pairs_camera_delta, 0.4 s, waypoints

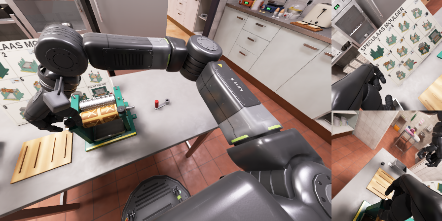R -289 46 326, -6 59 80, -92 28 -28, 22, tips 14 21 125, 15 71 126, 7 44 74, -10 40 66, -22 39 59. L -576 3 268, -6 60 80, 22 79 -57, 17, tips 17 -24 106, 17 -69 107, 6 -44 74, -10 -40 66, -21 -40 59. Base. Camera 1266, 6 -60 -80

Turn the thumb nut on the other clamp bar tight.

R: position x=-16 y=-24 z=+17 rotation rx=-0.1 ry=+0.1 rz=+0.1 grip=-3 thumb thumb_x=+2 thumb_y=+3 thumb_z=+0 index index_x=+0 index_y=+0 index_z=+0 middle middle_x=+0 middle_y=+0 middle_z=-1 ring ring_x=+0 ring_y=+0 ring_z=-1 little little_x=+0 little_y=+0 little_z=+0 | L: position x=+0 y=+0 z=+1 grip=+1 thumb thumb_x=+0 thumb_y=+0 thumb_z=+0 index index_x=+0 index_y=+0 index_z=+0 middle middle_x=+0 middle_y=+0 middle_z=+0 ring ring_x=+0 ring_y=+0 ring_z=+0 little little_x=-1 little_y=+0 little_z=-1 | base forward=+0 left=+0 turn_left=+0.1
